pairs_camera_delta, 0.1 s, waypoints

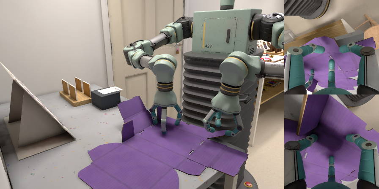R 94 122 849, 4 95 32, 75 18 -64, 84, tips 0 -50 147, 44 25 146, -43 25 147. L 272 129 745, -8 91 41, 75 33 -58, 41, tips 0 30 133, 24 -14 133, -24 -14 133. Base. Camera 416, -3 -94 -33

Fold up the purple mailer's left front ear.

R: position x=+0 y=+7 z=+4 rotation rx=+0.8 ry=+0.8 rz=+0.6 grip=-2 thumb thumb_x=+0 thumb_y=+0 thumb_z=+0 index index_x=-4 index_y=+3 index_z=+1 middle middle_x=+2 middle_y=+3 middle_z=+1 | L: position x=-24 y=-26 z=+13 rotation rx=+0.2 ry=+0.1 rz=+0.0 grip=-2 thumb thumb_x=+0 thumb_y=-4 thumb_z=-2 index index_x=-1 index_y=+0 index_z=+0 middle middle_x=+1 middle_y=+0 middle_z=+0 | base forward=+0 left=+0 turn_left=+0.0
